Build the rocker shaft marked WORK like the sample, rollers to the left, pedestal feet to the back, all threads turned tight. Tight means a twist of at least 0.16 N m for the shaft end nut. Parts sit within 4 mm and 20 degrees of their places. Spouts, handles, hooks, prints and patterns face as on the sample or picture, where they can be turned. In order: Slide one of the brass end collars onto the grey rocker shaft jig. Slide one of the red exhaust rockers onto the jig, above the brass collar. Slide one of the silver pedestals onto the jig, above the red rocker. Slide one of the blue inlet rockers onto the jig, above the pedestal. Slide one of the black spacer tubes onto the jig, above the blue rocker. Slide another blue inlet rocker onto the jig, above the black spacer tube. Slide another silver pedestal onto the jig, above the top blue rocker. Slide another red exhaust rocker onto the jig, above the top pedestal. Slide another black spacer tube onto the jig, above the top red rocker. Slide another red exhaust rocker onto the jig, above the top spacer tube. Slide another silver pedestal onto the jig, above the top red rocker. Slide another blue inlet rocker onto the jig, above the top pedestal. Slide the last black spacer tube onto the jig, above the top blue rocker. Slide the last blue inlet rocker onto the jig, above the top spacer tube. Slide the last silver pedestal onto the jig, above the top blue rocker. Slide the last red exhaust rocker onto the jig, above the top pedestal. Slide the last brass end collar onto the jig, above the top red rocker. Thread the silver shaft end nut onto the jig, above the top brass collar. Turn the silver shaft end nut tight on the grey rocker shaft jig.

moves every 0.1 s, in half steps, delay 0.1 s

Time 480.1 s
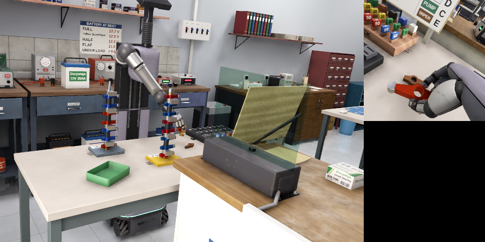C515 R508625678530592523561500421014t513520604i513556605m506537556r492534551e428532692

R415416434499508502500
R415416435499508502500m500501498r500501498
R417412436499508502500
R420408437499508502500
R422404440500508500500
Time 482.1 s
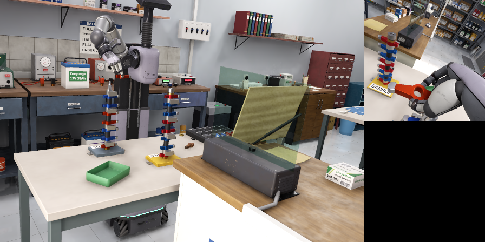C515 R432556626539590519543500410014t513520604i512556605m506538553r492536547e397502710

R453510483
R475506493
hold
R499498502
hold
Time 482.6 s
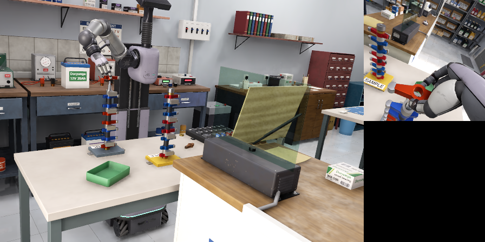C515 R422558622539590519543500410014t513520604i512556605m506538553r492536547e394507707

hold
hold
hold
R503496503
hold
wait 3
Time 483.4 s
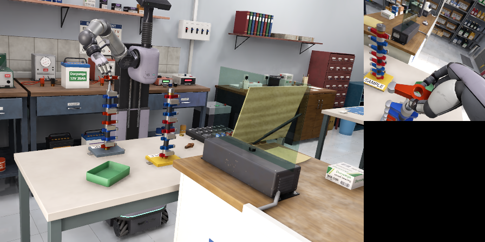C515 R422558622539590518543500410014t513520604i512556605m506538553r492536547e394507707

R503502503
R503506503
R503510503500502500500
R501512503
R501514503
R501514503
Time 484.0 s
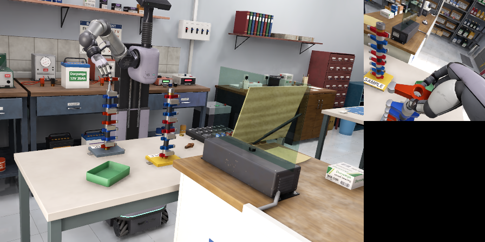C515 R423560622539590518542500409014t513520604i512556605m506538553r492536547e394507707

R501510503
hold
hold
hold
R501510503500504500500
R501522504500508500500
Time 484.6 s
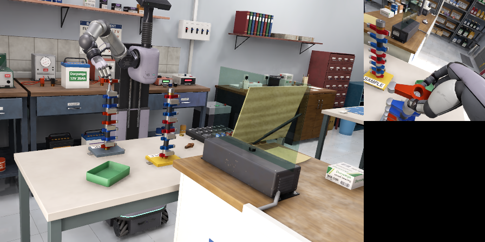C515 R423562622539590518542500409014t513520604i512556605m506538553r492536547e393507707

R501532504500512500500
R501534504500516500500
R501532503500514500500
R501528503
R501518503
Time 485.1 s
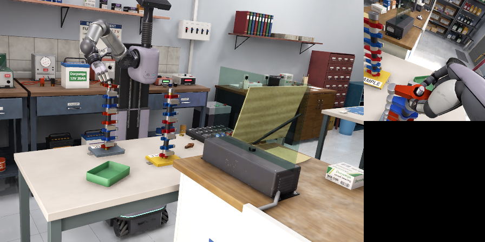C515 R423568622541590515534500406014t512520604i512556605m506538553r492536547e392507708

hold
hold
hold
Rt501510498i502490498
Rt500504499i500497499
R501494503t500499500i500501500
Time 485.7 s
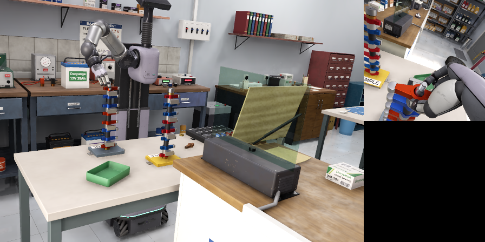C515 R423571622541590514533500406014t512520604i513556605m506538553r492536547e392508708

R503490503t500498500i500502500
R501478503t500496500i500503500e511488504
R499464502t500496500i500504500e513484505
R491452497t500493500i500508500m500499504r500499504e511488504
R489448494500498500500t500495500m500498506r500498505e506496500
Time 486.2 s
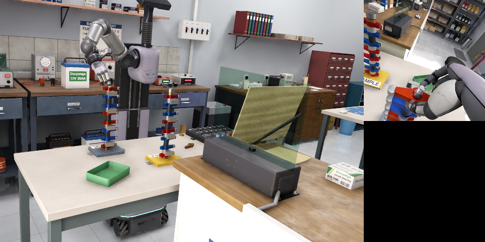C515 R422567622541590514533500406021t512516604i512560605m506538553r492536547e393506708

R525462507500494500500i500505500m500499507r500498506
R573480528500488500500m500500505r500499505
R610498548500482500500i500501500m500500504
R623510561501478498500
R619522566501476496500
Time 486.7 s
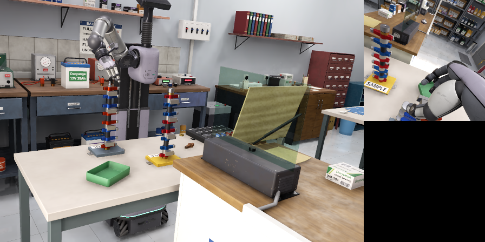C515 R434561626540590517540500408027t512512604i512566605m506536561r492534555e397502710

R613532570502476494500
R607540575505476493500
R603546580504476495500
R597552584504478495500
R590558587501478496500
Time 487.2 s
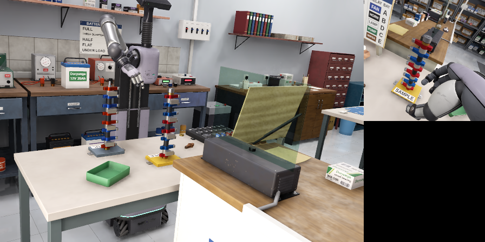C515 R457569642539588527556500417027t512512604i512567605m506536562r492534555e400500711

R582564591501476496500
R576568591501476498500
R571572591500476500500
R566574594497476501500
R564578595496476505500
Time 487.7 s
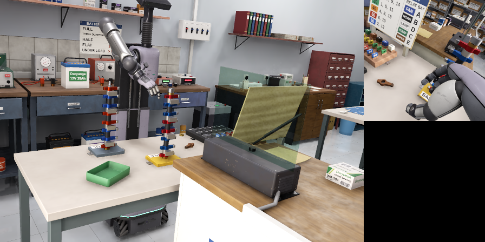C515 R475584661535587534569500428027t512512604i512567605m506536562r492534555e401504707

R561578596494476504500
R559582596494476506500
R557582595492476506500
R555584594492478506500
R555584594492478504500
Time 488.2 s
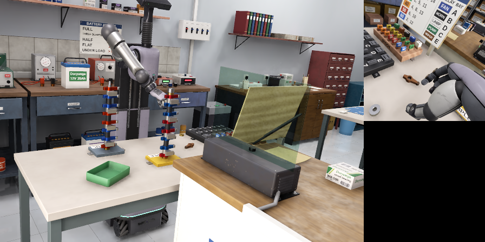C515 R487602682525590535581500442027t512512604i512567605m506536562r492534555e405512700

R554586594492478504500
R554586592494478504500
R555586590495480502500
R554584585497484501500
R550578575e547588481
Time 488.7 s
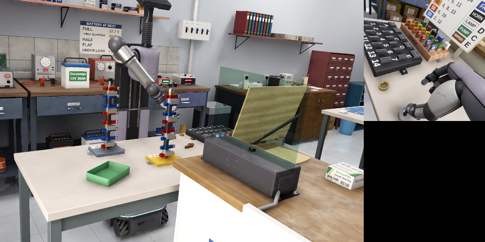C515 R499621701516593534589500455027t512512604i512567605m506536562r492534555e417526692

R545568565
R539556552
R532544541
R522526527
hold
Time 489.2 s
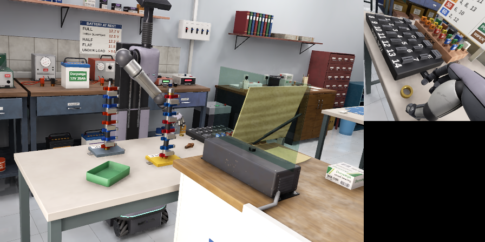C515 R507635713515593534591501458027t512512604i512567605m506536562r492534555e427543690

hold
hold
R500500500500498500500
hold
R508506503
R521518506
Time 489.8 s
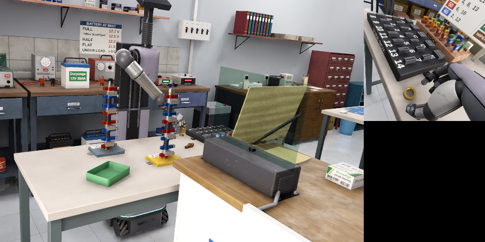C515 R508636714515593534591500458027t512512604i512567605m506536562r492534555e428545690

R530528506
R528536506498500499500
R519536505
R509534503
R506528502
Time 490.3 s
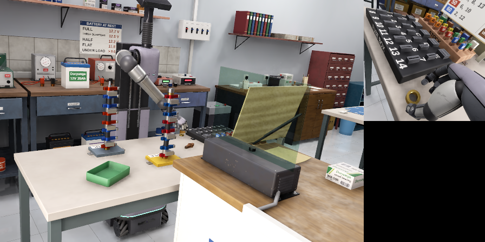C515 R513641715515593534591500458027t512512604i512567605m506536562r492534555e433550691

R504524501
R502518501
hold
hold
R499502502
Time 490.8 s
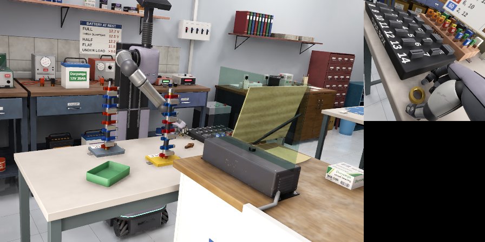C515 R514646714516593534591500458027t512512604i512567605m506536562r492534555e434555691

Rt500500501
hold
Rt500504500i500496500
Rt500505500i500495500
hold
Rt500505500i500495500
Ri500496500
Rt500505500i500496500
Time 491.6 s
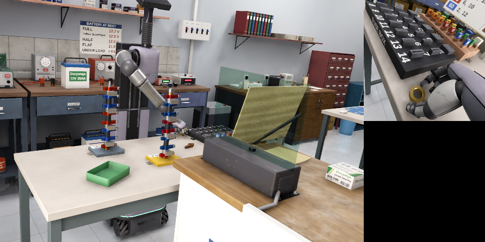C515 R513646715515593534591500458023t513514605i512562605m506536562r492534555e434554691

Ri500496500
Rt499505500i500496500
Rt499506500i500496500
Ri500495500
Rt499507499i500495500
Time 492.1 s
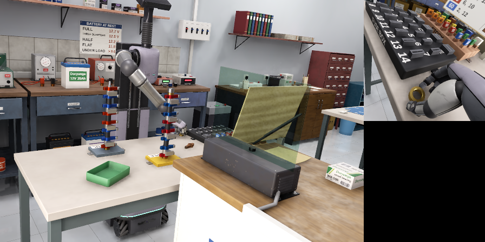C515 R513646715515593534591500458018t513515605i513556605m506536562r492534555e434554691

Rt499505499i500499500
Rt500507499i501496499
Rt500511498i501492498m500500498r500500498
Rm500500497
R502498501t500512498i501492498r500500497
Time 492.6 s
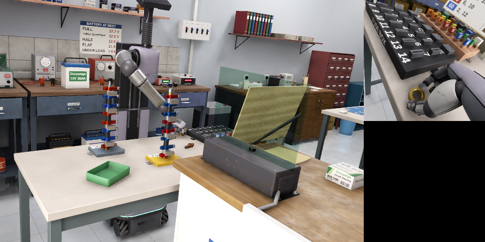C515 R513646715515593534591500458016t513517605i513554605m506536562r492534555e434555691

R502494501m500500497
R502486501m500500497r500500498
R500478500t500508499i501494498r500500498
R499464502t501506499i501495499m500500498
R497448497m500501499r500501499
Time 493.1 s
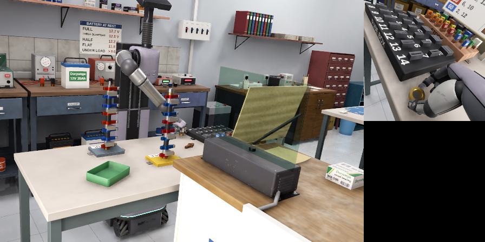C515 R514644714516593534591500458014t512518605i513554606m506536557r492534551e434553691

R489426477500502500500
R478412454500504500500t501505499
R466412428500506500500
R456422410500510500500
R449434399500512500500
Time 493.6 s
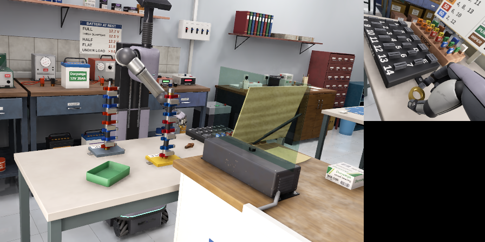C515 R510630708517593533590500456015t513518605i513555606m506537556r492535550e429538691

R446440396500514500500
R444442395500514500500m500500501r500500501
R444440397499514502500
R440438400499514502500
R439434404499514502500
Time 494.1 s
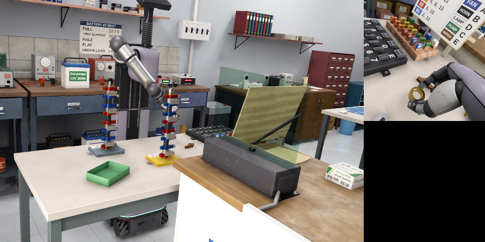C515 R499616685520593532585500448015t513518605i513555606m506537557r492535551e418524693

R438430406500514500500
R439426410500512500500e478448526
R437420416499512502500
R437416420499512502500
R436412424499514502500
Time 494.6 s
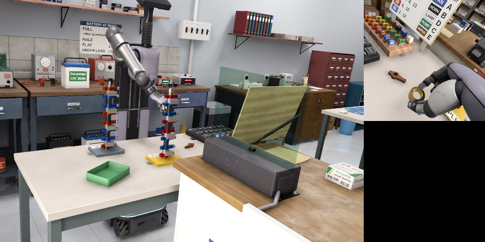C515 R485601664523593530580500440015t513518605i513555606m506537557r492535551e412513699

R434410430500514500500
R433406433500514500500
R431406437500514500500
R428406440500514500500
R425408441500514500500
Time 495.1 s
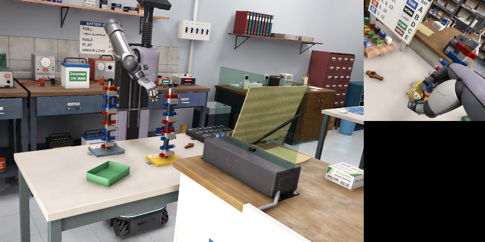C515 R471582648526593527573500432015t513518605i513555606m506537557r492535551e408504705

R420410444500514500500
R414414444500514500500
R407422445499512502500
R400434447499512502500
R395450450500512500500
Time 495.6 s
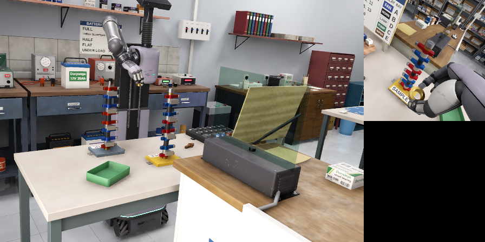C515 R453563635529593525566500425015t513518605i513555606m506537557r492535551e403501708

R392468453500510500500
R400486460
R412498466
R428506474
R444510480
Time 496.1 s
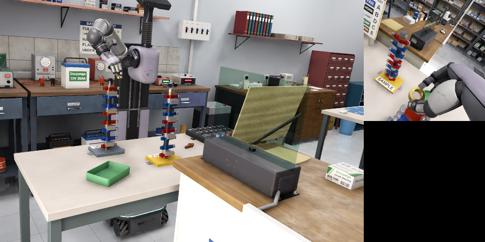C515 R431557625530592523561500421015t513518605i513555606m506537557r492535551e397507705

R464508489
hold
hold
hold
R504502501
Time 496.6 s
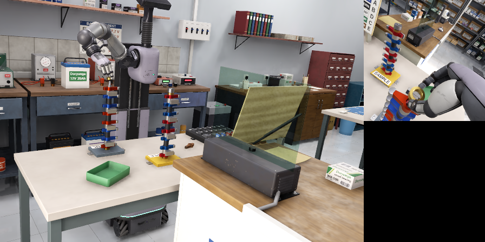C515 R423558622530593523561500421015t513518605i513555606m506537557r492535551e395512703

R504508499
R504518499500502500500
R504524501
R501528503
R501528503
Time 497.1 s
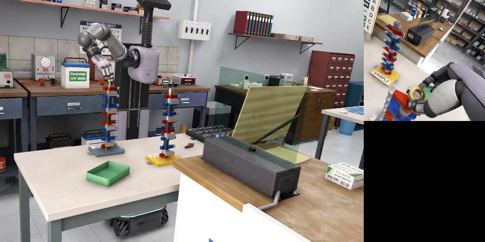C515 R423561622530593523560500420015t513518605i513555606m506537557r492535551e395513702

R501528503
R501524503
R501516503
hold
hold
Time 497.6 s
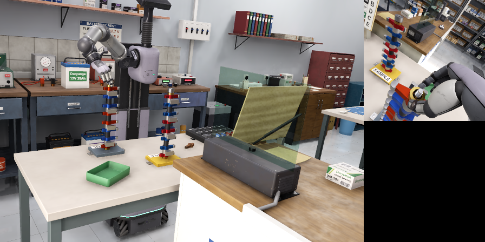C515 R423567622530593523560500420015t513518605i513554606m506537557r492535551e394514702

hold
Rt501503500i500497499
R501498503t501500500i500499500
R501494503t500498500i500502500
R501490503t500497500i500503500
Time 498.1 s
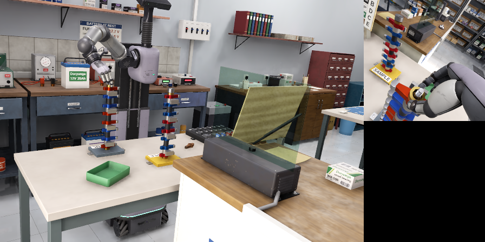C515 R423567622530593523560500420017t514517605i513555606m506537557r492535551e394514702

R501478503t499496500i500504500
R502466501t500493500i500511500m500500501r500500501
R496460499t500486500i500517500m500500502r500499503
R496464499497498501500t500490500m500499504
R524486521496494505500t500495499m499499504r500500503
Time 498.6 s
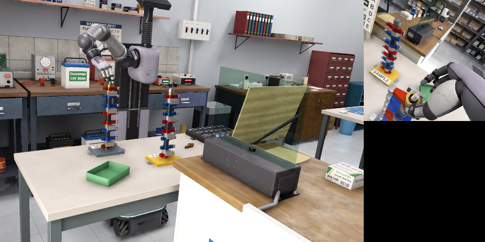C515 R423562621530593523560500420034t513507605i513568606m506537558r492534553e395513702

R561510554494490506500r500500502e507446534
R589530579493486508500e508434548
R597538590492484510500m500500501e511440546
R597546592492484512500
R593554589490484511500
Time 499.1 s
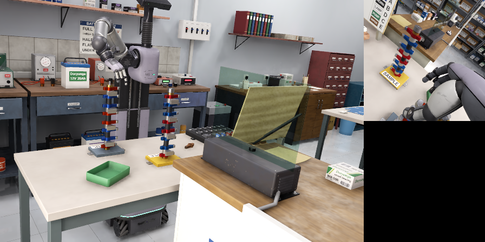C515 R437566633523595520567500426038t513505604i513574606m505536562r492534555e397504709

R590560587490484511500
R587564589490482509500
R583570587490482509500
R582574587490484509500
R577582583491484507500
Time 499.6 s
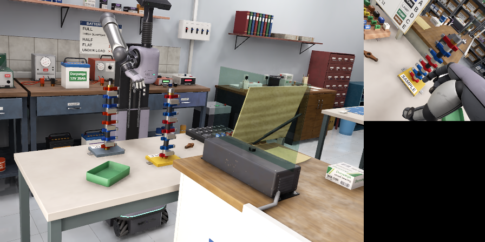C515 R455580652513598515576500435038t513504604i513574606m505536562r492534555e400498713

R573586581491484507500
R569590580489482507500
R565592579489484507500
R563594578490484505500
R561594577492484506500
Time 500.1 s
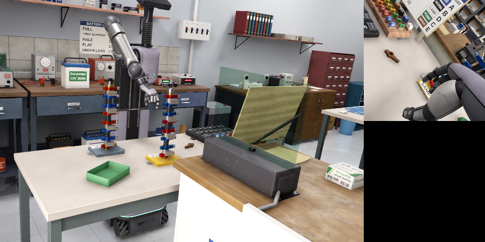C515 R470599668506599509583500444038t513504604i513574606m505536562r492534555e406501708

R559596579492484506500
R557596578490484505500
R556596580490484505500
R553592578490486503500e563578461
R548582573493490502500e560572470
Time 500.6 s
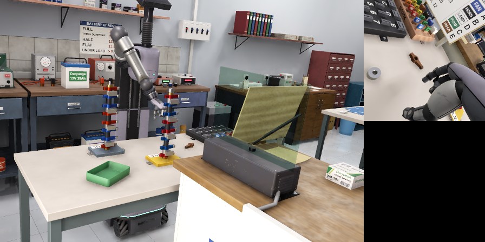C515 R483620685501600502589500455038t513504604i513574606m505536562r492534555e418513698

R541570564e552566478
R534556553e547552487
R527544544500498500500e539546491
R518526528
hold
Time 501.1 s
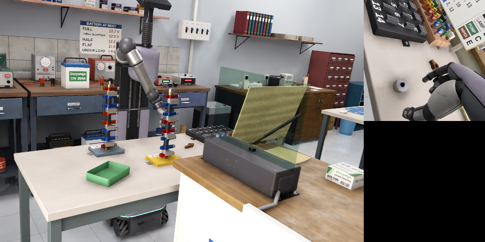C515 R491634697500600500591500458038t513504604i513574606m505536562r492534555e430527694

R502502505
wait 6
R500500500
hold
hold
hold
R517514506t500506501i500497500
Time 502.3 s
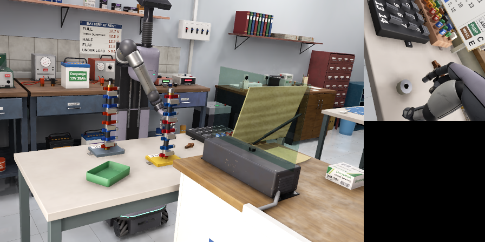C515 R491635697500600500591500458038t513504604i513574606m505536562r492534555e431529693

R531530507
R535540508
R525542507i499496500
R513538505i500498500
R503532503
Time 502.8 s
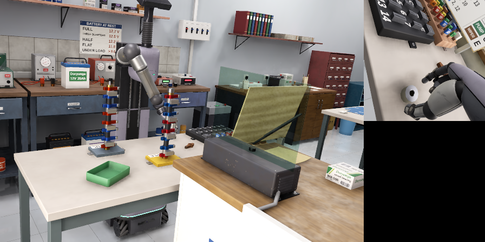C515 R496641698500600500591500458031t513510605i513570606m505536562r492534555e437534693

R499520502t500502500i501498500
Rt500507499i501493499m500500498r500500498
Rt500501500i500498500m500501500r500500501
Rt499498500i499501500r500500501
Rm500500501r500500501
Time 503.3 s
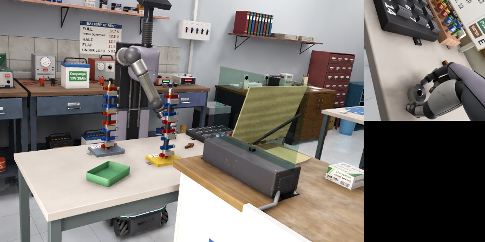C515 R496646698500600500591500458024t513514605i513564605m505536561r492534554e437538693

hold
Rt500505500i500495500
hold
Ri500495500
Rt500505500i500494500
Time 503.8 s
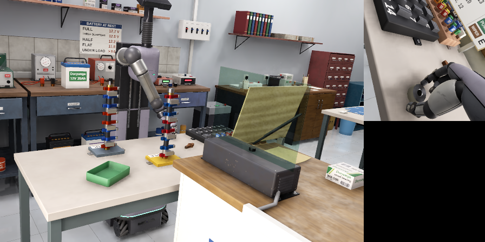C515 R496645698500600500591500458023t513515605i513564606m505536562r492534555e437538693

Rt500505500i500494500
Rt500505500i500494500
Rt500506500i500493500
Rt500503499i500496499
Rt500507498i501493498m500500499r500500499
Rt501511497i502489497m500500497r500500497
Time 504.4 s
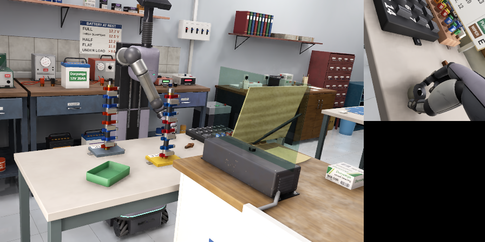C515 R496645698500600500591500458016t513519605i512558606m505536562r492534555e437538693

R502498501
R502494501t501511497i501489497m500500497
R501488503m500500497r500500498
R501484503t501511498r500500498
R499472502
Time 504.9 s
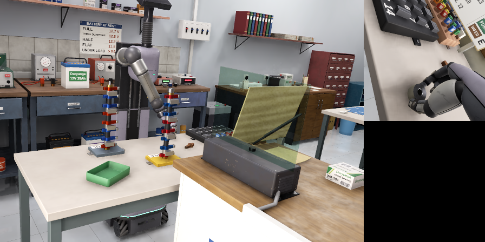C515 R496645698500600500591500458014t513520604i513557605m505537558r492534552e437538693

R498458499m500500497r500500498
R492434487
R483412471
R470400447m500501498r500501498
R457406425500502500500
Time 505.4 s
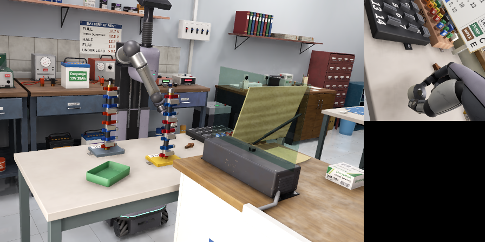C515 R495634696500600500591500458014t513520605i512557605m505537555r492534550e435528694

R450418410500504500500
R444428401500506500500
R444430397500508500500r500501499
R445430398499508502500
R447428398499508502500
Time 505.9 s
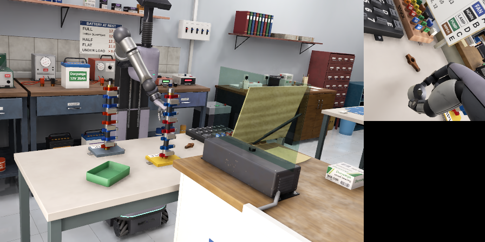C515 R485617677500600500590500455015t513520605i512557605m505538553r492535548e420513698

R449426401499508502500
R449422401500508500500
R450420401500508500500
R452416402500508500500e494480517
R455414405500508500500
